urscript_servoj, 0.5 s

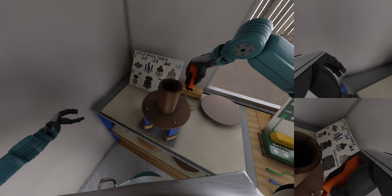R joints 72 59 -48 122 64 -89 43, 472 -256 346, 1 -1 -100, 98 17 1, 35, tips 17 22 124, 23 72 125, 4 72 125. L joints -19 56 -2 120 4 -31 118, 456 344 156, 58 -58 -57, -71 -71 0, 57, tips 15 -11 124, 21 -83 125, 4 -83 125. Torso joints 371. Base. Head -6 48. Camera 125 -7 625, 66 -7 -74, -10 -99 0
servoj([1.2596, 1.0358, -0.8418, 2.1301, 1.1213, -1.5449, 0.7510]) # right
rq_move(161) # right
set_thumb([0.017, 0.022, 0.124]) # right
set_index([0.023, 0.072, 0.125]) # right
set_middle([0.004, 0.072, 0.125]) # right
servoj([-0.3316, 0.9752, -0.0322, 2.1026, 0.0764, -0.5384, 2.0631]) # left
rq_move(103) # left
set_thumb([0.015, -0.011, 0.124]) # left
set_index([0.021, -0.083, 0.125]) # left
set_middle([0.004, -0.083, 0.125]) # left
set_torso([0.371])
set_base([0.000, 0.000, 0.0000])
set_head([-0.1005, 0.8403])

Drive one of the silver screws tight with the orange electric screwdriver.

servoj([1.2423, 1.0370, -0.8531, 2.1400, 1.0938, -1.5391, 0.7730]) # right
rq_move(204) # right
set_thumb([0.022, 0.064, 0.106]) # right
set_index([0.020, 0.041, 0.114]) # right
set_middle([0.004, 0.057, 0.120]) # right
servoj([-0.3282, 0.9765, -0.0345, 2.1023, 0.0780, -0.5404, 2.0628]) # left
set_thumb([0.016, -0.010, 0.124]) # left
set_index([0.021, -0.082, 0.125]) # left
set_head([-0.0984, 0.8403])
